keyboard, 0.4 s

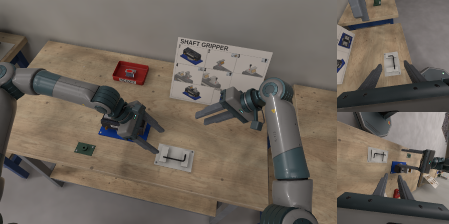R 142 679 433, -65 75 14, -73 -66 15, 35. L -17 776 394, 61 78 -13, -21 0 -98, 80. Base. Camera 941, 2 83 56, 100 -3 0

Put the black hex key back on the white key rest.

L> a2 r5
